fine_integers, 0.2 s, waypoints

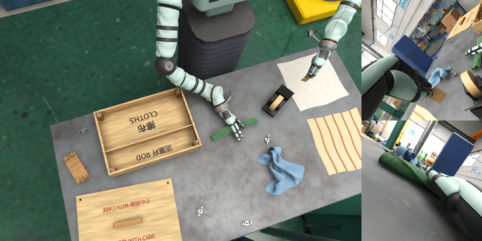R 550 -87 816, 49 29 -82, 87 -6 49, 25, tips 47 87 62, 22 120 81, 4 130 85. L 479 222 1064, 32 -27 -91, -69 59 -42, 0, tips 13 -32 105, 18 -42 105, 4 -38 106. Base. Camera 821 -466 2091, -29 10 -95, 31 95 1
54971,-8668,81621,20067,20440,8658,2509,4688,8726,6167,2242,12028,8146,418,12962,8491,47904,22244,106356,-12235,26325,-5772,0,1270,-3200,10502,1770,-4159,10533,392,-3844,10551,0,0,0

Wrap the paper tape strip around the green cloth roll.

55039,-8699,81258,20121,20445,8721,2375,4551,8722,6286,2205,12052,8137,318,12760,8694,48079,22216,106274,-12180,26465,-5705,0,1384,-4191,10116,1758,-3631,10328,409,-3460,10341,18,-26,-1
